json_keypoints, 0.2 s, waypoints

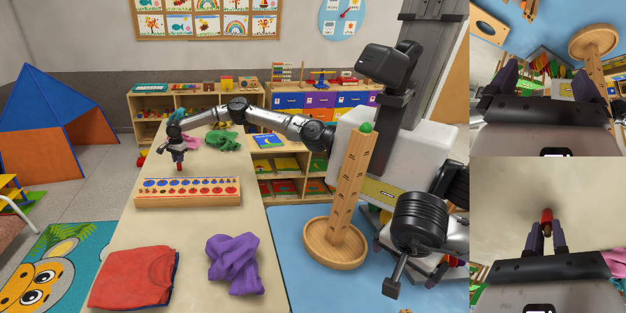R 266 -840 66, 0 0 -100, 27 -96 0, 19. L 381 162 287, -40 7 -91, -18 -98 0, 94. Base. Camera 885 141 754, -63 -59 -51, -69 73 0
{"right": {"points": [266.1, -839.7, 186.4, 261.1, -821.6, 66.3, 271.6, -858.7, 66.5]}, "left": {"points": [428.8, 153.3, 396.9, 370.9, 105.4, 287.4, 391.0, 217.6, 286.9]}, "base": [0.0, 0.0, 0.000]}

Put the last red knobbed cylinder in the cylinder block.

{"right": {"points": [265.9, -839.9, 183.8, 260.9, -822.0, 63.7, 271.3, -859.0, 63.9]}, "left": {"points": [427.5, 153.4, 397.6, 371.0, 105.6, 287.2, 391.2, 217.8, 287.2]}, "base": [0.1, 0.0, 0.000]}
